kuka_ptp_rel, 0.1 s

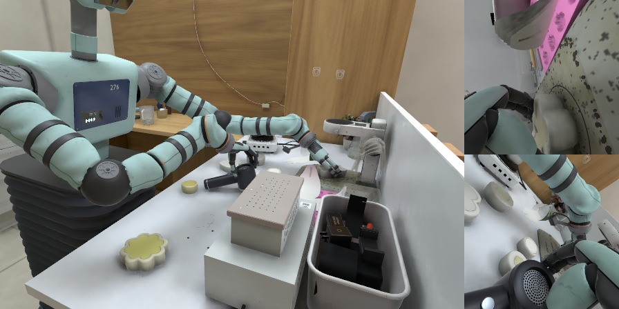R joints 70 13 -57 91 51 -68 40, 499 175 73, 21 15 -97, 46 85 24, 58, tips 13 4 105, 18 76 105, 3 75 105. L joints 55 38 -8 55 73 -52 -65, 748 366 42, 57 31 -76, -54 84 -7, 59, tips 12 -4 104, 18 -75 105, 3 -75 105. Torso joints 166. Camera 764 -540 395, -37 86 -34, 92 40 1

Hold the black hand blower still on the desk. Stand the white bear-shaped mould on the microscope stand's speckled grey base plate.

R: GRIP(43.0)
L: GRIP(57.0)
L: SET_thumb({thumb_x -1.0, thumb_y 5.1, thumb_z 0.0})
L: SET_index({index_x -0.2, index_y -4.1, index_z 0.0})
L: SET_middle({middle_x 0.1, middle_y -2.0, middle_z 0.0})
